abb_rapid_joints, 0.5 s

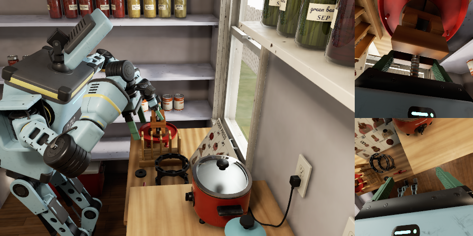R joints 115 47 -58 115 -86 115 -113, 443 -235 490, 26 0 -97, 0 -100 0, 110. L joints 100 92 -104 118 -126 48 -128, 422 490 180, 47 8 -88, -17 99 0, 93. Torso joints 456. Base. Camera 638 -1146 1004, -6 89 -46, 100 8 1
T_ROB_R: MoveAbsJ [114.6,46.8,-57.6,114.9,-86.4,115.3,-113.3], vmax, fine, tool0;
T_ROB_R: g_MoveTo 110.0;
T_ROB_L: MoveAbsJ [99.9,91.8,-104.3,118.5,-125.7,47.9,-128.4], vmax, fine, tool0;
T_ROB_L: g_MoveTo 93.2;
Set_torso [455.9];
Set_base [0.0,0.0,0.0];

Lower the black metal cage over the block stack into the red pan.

T_ROB_R: MoveAbsJ [114.7,46.7,-57.6,114.8,-86.4,115.3,-113.3], vmax, fine, tool0;
T_ROB_L: MoveAbsJ [99.8,91.5,-104.3,118.1,-124.6,48.6,-128.9], vmax, fine, tool0;
T_ROB_L: g_MoveTo 108.2;
Set_base [0.0,0.1,0.0];
